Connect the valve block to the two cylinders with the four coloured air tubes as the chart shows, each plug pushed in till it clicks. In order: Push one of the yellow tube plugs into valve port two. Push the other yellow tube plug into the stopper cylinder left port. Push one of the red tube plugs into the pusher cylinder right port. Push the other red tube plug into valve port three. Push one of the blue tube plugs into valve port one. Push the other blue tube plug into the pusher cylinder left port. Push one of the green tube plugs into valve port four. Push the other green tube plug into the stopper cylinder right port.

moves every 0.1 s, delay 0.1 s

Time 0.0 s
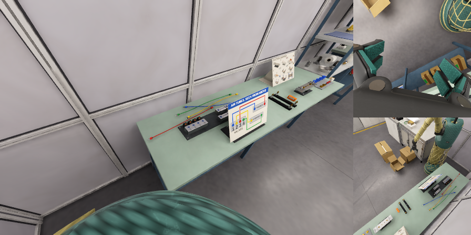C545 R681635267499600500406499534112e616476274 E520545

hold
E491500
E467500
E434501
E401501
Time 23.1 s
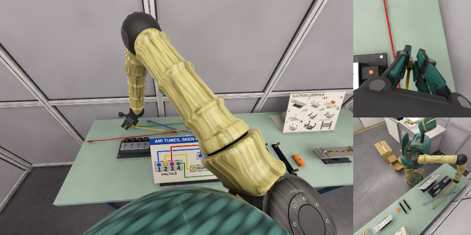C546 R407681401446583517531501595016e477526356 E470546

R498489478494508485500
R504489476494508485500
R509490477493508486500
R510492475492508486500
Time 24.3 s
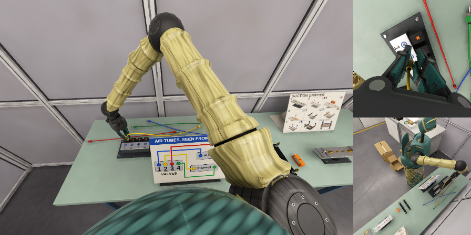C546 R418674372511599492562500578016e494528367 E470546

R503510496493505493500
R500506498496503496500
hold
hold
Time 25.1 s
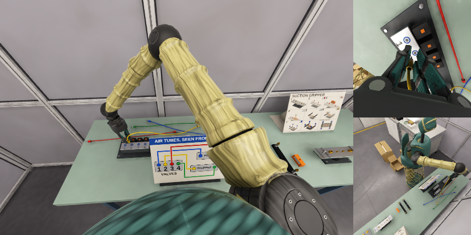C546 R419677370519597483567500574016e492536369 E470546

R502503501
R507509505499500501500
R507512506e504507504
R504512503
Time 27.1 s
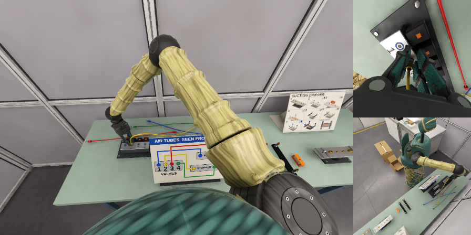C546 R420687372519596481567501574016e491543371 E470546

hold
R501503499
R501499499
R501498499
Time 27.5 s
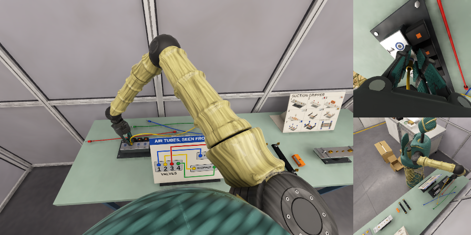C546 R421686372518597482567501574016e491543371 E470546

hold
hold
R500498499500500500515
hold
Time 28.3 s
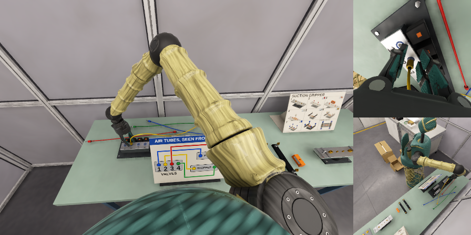C546 R421686372518597482567502574031e492542371 E470546

R497499502
R495497504
R493494506
R490492509
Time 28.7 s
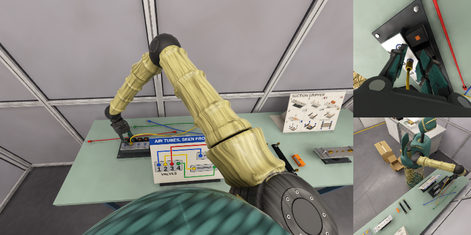C546 R419685373518597482567502574031e491542371 E470546

R491491509501500501500
R496491507504499504500
R502490508507499507500
R509488510509499510500e513470497
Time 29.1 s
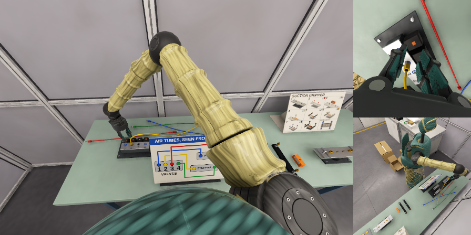C546 R416681377514598486566501575031e492541371 E470546

R515488513511498512500
R521487515511497513500
R527487516510496513505
R533487518510495513500
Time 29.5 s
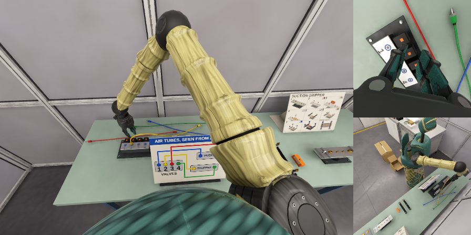C546 R424676383496600502563501577031e499527369 E470546

R539488520510493512500e519464489
R545489522509491511500e515466487
R548490521507490510500e512469487
R550493519505488509500
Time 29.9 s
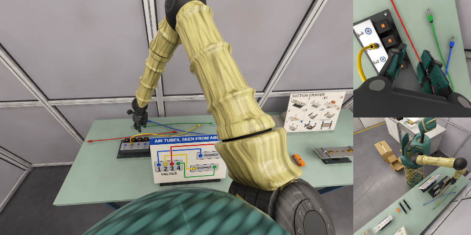C546 R441671392477596514554501584036e508511365 E470546

R550497517504486507500e508484493
R549500515503485504500e515492500
R548502513501485501500e515497503
R551506512500485499500e506500502
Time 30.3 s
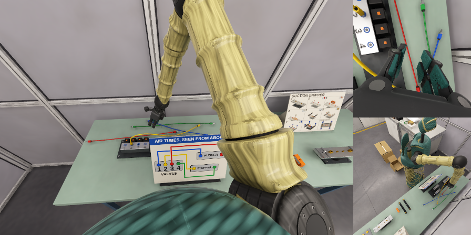C546 R463670399465593512534501594036e513504363 E470546

R553507511499484496500e494501499
R553507511499484494500e488503498
R553507511499485493500e486506499
R553507511500485492500
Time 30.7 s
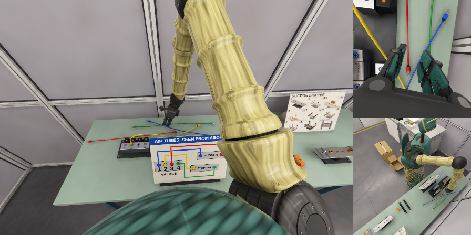C546 R486673405468595503511501599036e514504363 E470546

R553507512500485491500
R553507513500485491500
R553508513501485490500
R552510513502486490500
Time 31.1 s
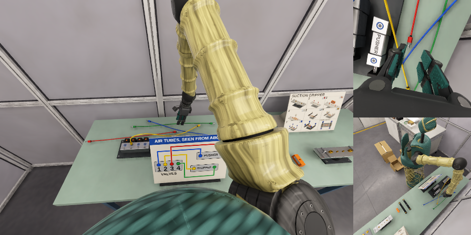C546 R510676410480598497488501599036e512508365 E470546

R551511513503486490500e500516509
R552514513503486490500e502518510
R547518512503486490500e506520512
R537521510504486491500e504520511
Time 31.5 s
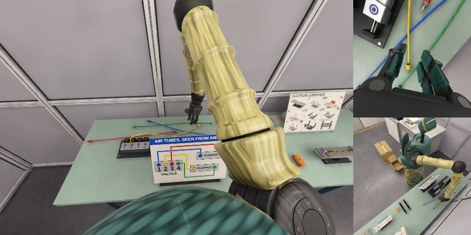C546 R533682416494600497467501595036e513514369 E470546

R526521507504487492500e500519509
R514520504504489493500e498517507
R505515502503493495500e498512505
R500508500e498506502
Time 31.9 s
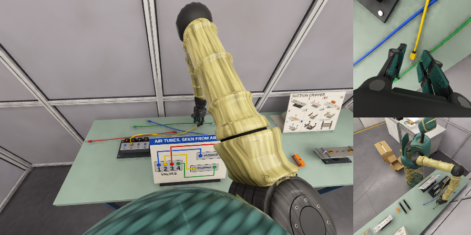C546 R543691418505600502451500587036e515523373 E470546

R499502500501499499500e499501500
Re499500500
hold
hold
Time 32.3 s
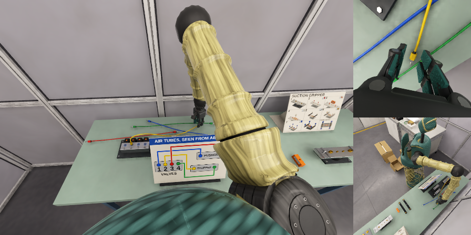C546 R543692418506600503450500586036e515525374 E470546

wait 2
R499499500
hold
R499500500
hold
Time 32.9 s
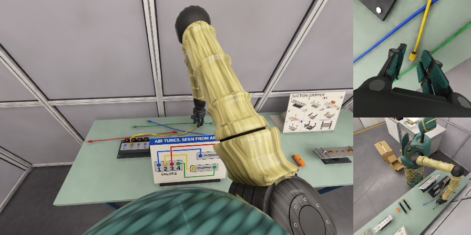C546 R543692418506600503450500586036e514525374 E470546

hold
R495506499500501500488
R491512499
R493512499500501500500
R497509500
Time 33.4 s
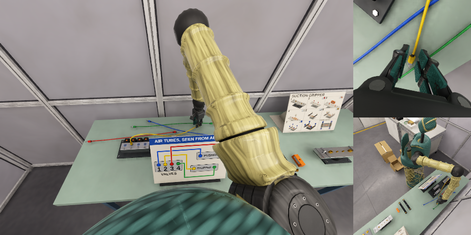C546 R541695418506600503450500587024e513527374 E470546

R500508499
R500510499
R500509499
R500507500
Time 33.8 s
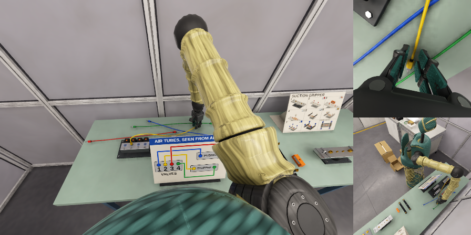C546 R540699418506600503451500587024e513531376 E470546

R499504500
hold
hold
R500500500500500500476
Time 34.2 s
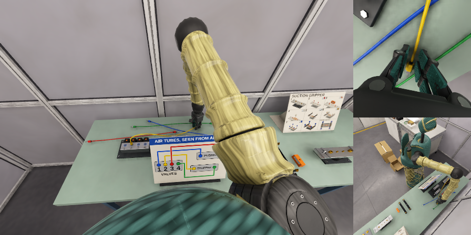C546 R540701418506600503451500587024e514532377 E470546

hold
hold
hold
hold
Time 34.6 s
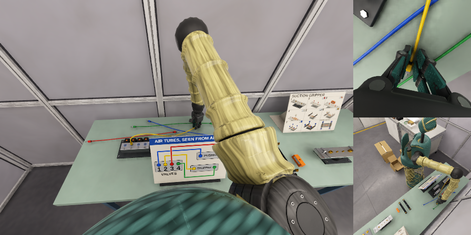C546 R540701418506600503451500587015e514532377 E470546

R499495500
R499490500
R498484501498501503500
R496480503496503507500
R492478509494504512500
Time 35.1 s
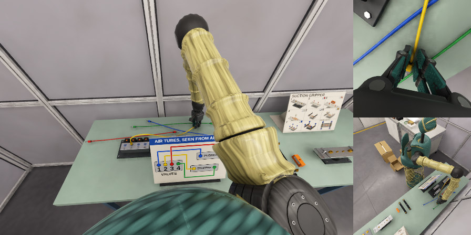C546 R540698418504600502452500587015e515529375 E470546

R488478515492505515500
R483482517491504517500
R477485515492503518500
R473486506492502518500
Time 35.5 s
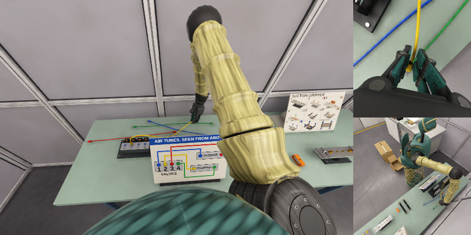C546 R534689424484598492457501590015e525525376 E470546

R473485496492501518500e533499503
R475485486492499518500e534499502
R478485479492497519500e536500502
R481486476492495518500
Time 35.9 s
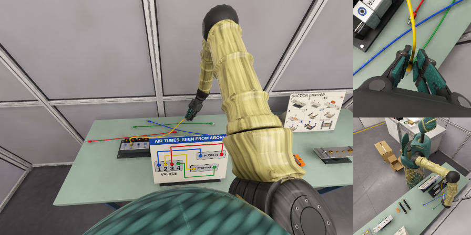C546 R523682423460589481458501591015e539524378 E470546

R482486474491493517500
R482487473491491515500
R482488472491489515500
R483489471491488514500
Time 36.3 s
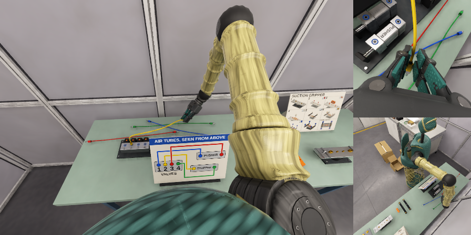C546 R515676413442574466449500586015e550525378 E470546

R483490472491488512500
R483490472491487511500
R482491472490486511500
R481492472490485510500
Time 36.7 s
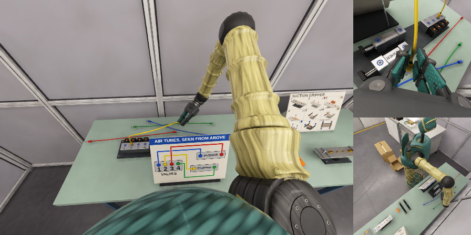C546 R508671401438557446434500575015e553529380 E470546

R481494472490485509500e483515505
R481495472490485508500
R481496472490485507500
R481497472489485506500
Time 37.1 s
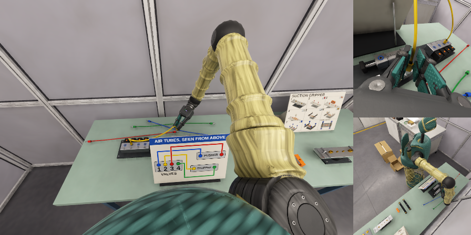C546 R501668389446540426419500559015e547536382 E470546

R482499472489485506500
R483503472490484505500
R485506473490484505500
R488508476489484504500
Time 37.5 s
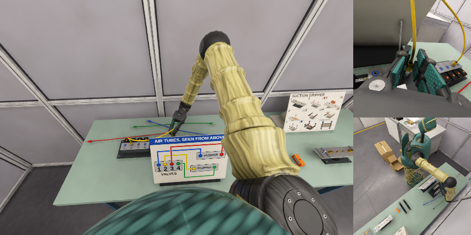C546 R493668377463523410408500539015e536545384 E470546

R492509481489485503500
R495508486491488502500
R498506490494492501500
R499503494497495500500
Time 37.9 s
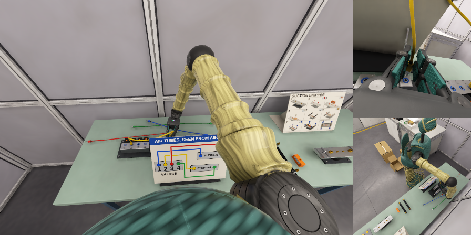C546 R490672368482508402402500518015e525557385 E470546

hold
R499500499500500500500
hold
R500501500
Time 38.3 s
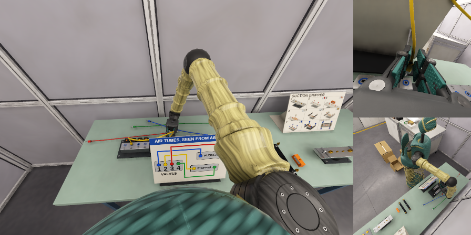C546 R489673367486505401401500514015e523559385 E470546

R497506500
R494511499
R495512499
R498511499
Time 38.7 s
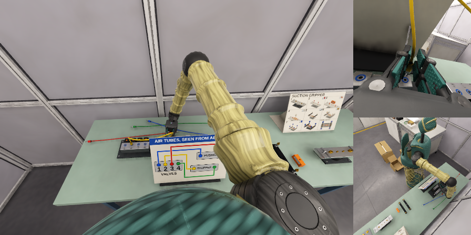C546 R488676367487505401401500513015e522562385 E470546

R500508499
R500505500
R499504500
R499504499
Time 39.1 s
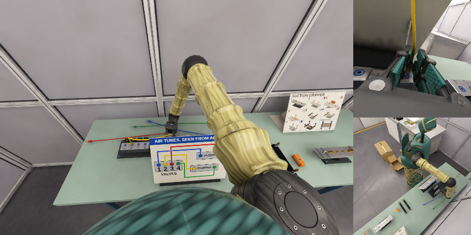C546 R488679367486505401401500514015e521565385 E470546

R499503499
hold
hold
R499504499
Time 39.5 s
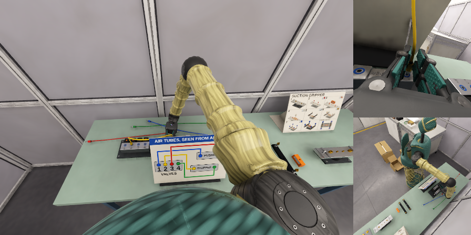C546 R488680367486505401401500514015e521566385 E470546

R499506499
R500507499
R499508499
R499509499
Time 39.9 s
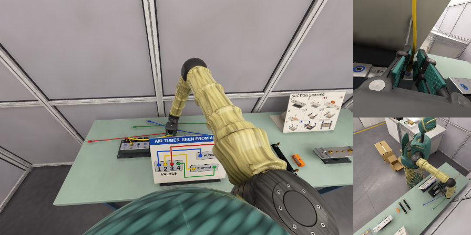C546 R488682367486504401401500514015e521568385 E470546

R499507499
R499506499
hold
hold
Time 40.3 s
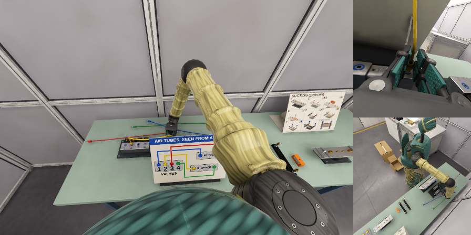C546 R488683368487504401401500513015e520570385 E470546

R499502499
R499499499
hold
R499498499
hold
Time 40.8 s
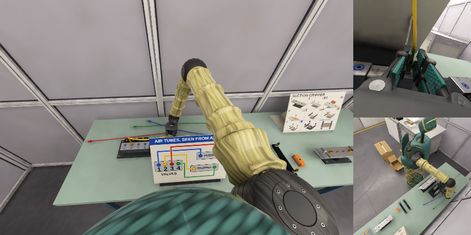C546 R488683367487505401401500514015e521569385 E470546

hold
R499499499500500500515
hold
hold
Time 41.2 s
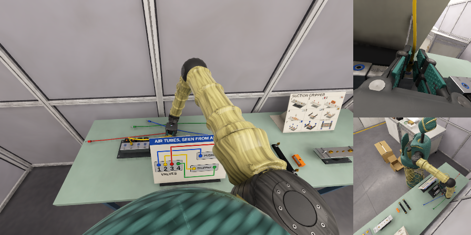C546 R488683367486505401401500514017e521568385 E470546

hold
R501500501
R501500502501500500500
R500499504504500500500e496493499
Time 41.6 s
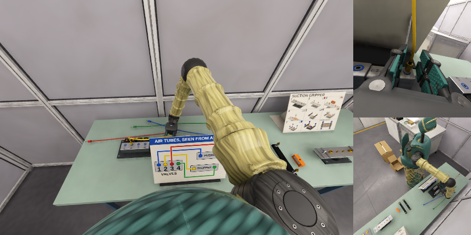C546 R488682367486505401401500514031e521568385 E470546

R500497506506500499500
R501496508509500499500
R502496511512500498500
R502495512511498499500
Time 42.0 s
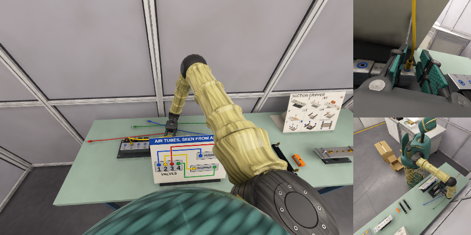C546 R488682370486514402401500514031e520563384 E470546

R501493509505494499500
R499490505500489500500
R496486504498484500500
R495481504497481500500
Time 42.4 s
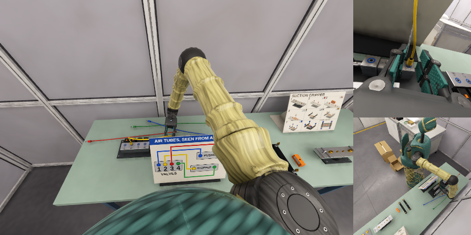C546 R489678374495523403400500505031e516557383 E470546

R494476502497480499500
R495472500497480499500
R497471497497480499500
R505474496497480499500
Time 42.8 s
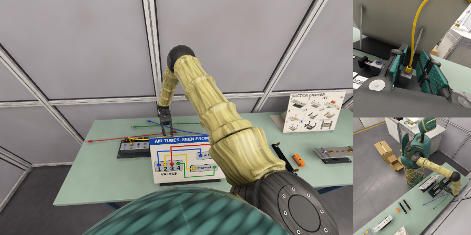C546 R487669375523519404403500477031e505553379 E470546

R514479497497480499500
R522486500497480499500
R526494504497480498500
R524501509498480498500
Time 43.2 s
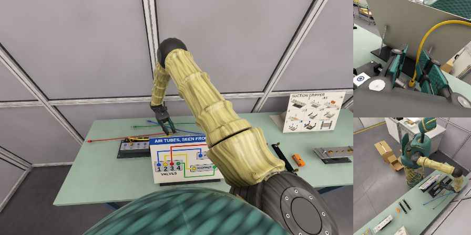C546 R492660374550515415414500450031e497546375 E470546

R520508515498480498500
R514512520498480498500
R506515523499480499500
R500516523499480499500
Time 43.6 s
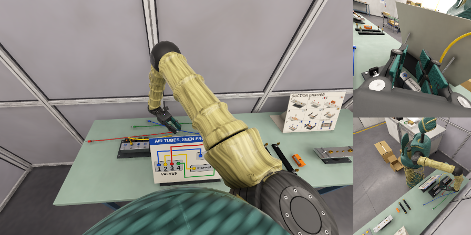C546 R501662381572511432431500427031e490549372 E470546

R496516523499480499500
R494518522500480499500
R493518522500479500500
R493519521500479500500
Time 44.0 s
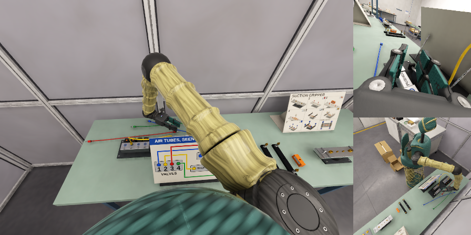C546 R500669391589510455455500411031e481558368 E470546

R492520520500480501500
R492522517501480502500e485513491
R492524515501480504500e485509490
R494524512500480506500e486505491
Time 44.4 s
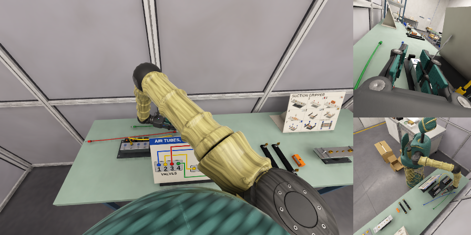C546 R497678400598511483483500402031e473565364 E470546

R496522508500481507500
R498518505500484508500
R499513502500489509500
R499508501499493507500
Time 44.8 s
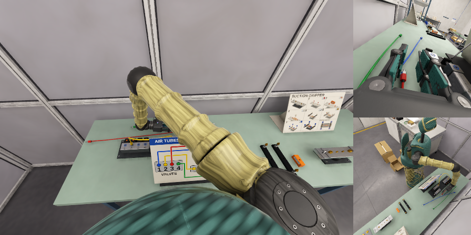C546 R495688404598520509509500400031e468566360 E470546

hold
hold
hold
R500507499500497500497
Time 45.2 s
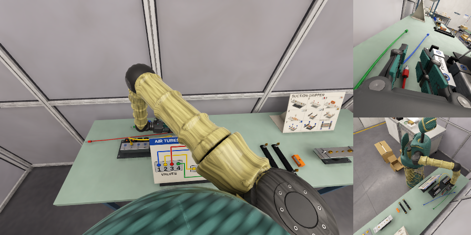C546 R494690404596525515515499401031e468564360 E470546

R501514498500494500500
R501514498
R500511499
R500510500
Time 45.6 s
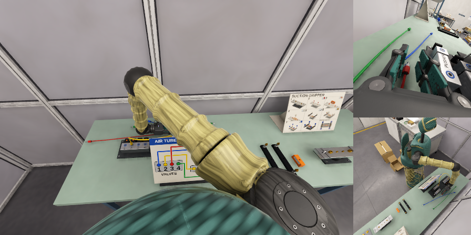C546 R495694404595525519520499402028e466567359 E470546

R501510500
R501509500
R500508500
hold
